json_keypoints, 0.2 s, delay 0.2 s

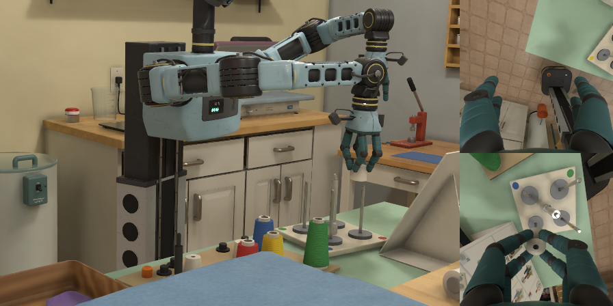R 553 -86 194, -2 -1 -100, -79 62 1, 7, tips 19 -12 130, 19 11 130, -19 13 130, -19 -13 130. L 449 301 315, 0 0 -100, 0 -100 0, 112, tips 19 66 131, 19 -66 131, -19 -66 131, -19 66 131. Base. Camera 1076 -1655 524, -48 86 -19, 87 49 3
{"right": {"points": [554.5, -84.7, 314.2, 563.0, -94.3, 194.1, 542.0, -77.8, 194.3], "thumb": [19.0, -11.9, 129.7], "index": [18.6, 11.0, 129.9], "middle": [-18.6, 12.7, 129.7], "ring": [-18.6, -12.8, 130.5]}, "left": {"points": [449.4, 300.8, 434.8, 449.2, 234.8, 314.9, 449.1, 366.5, 314.8], "thumb": [18.6, 66.1, 131.0], "index": [18.6, -66.1, 131.0], "middle": [-18.6, -66.1, 131.0], "ring": [-18.6, 66.1, 131.0]}, "base": [0.0, 0.0, 0.000]}

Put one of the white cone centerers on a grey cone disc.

{"right": {"points": [561.8, -73.8, 309.1, 569.7, -80.8, 189.2, 553.9, -68.5, 189.1], "thumb": [18.9, -10.0, 129.1], "index": [18.6, 6.6, 128.3], "middle": [-18.6, 8.1, 128.1], "ring": [-18.6, -7.1, 128.5]}, "left": {"points": [448.7, 299.8, 435.4, 448.6, 233.9, 315.4, 448.6, 365.6, 315.4]}, "base": [0.1, 0.2, 0.000]}
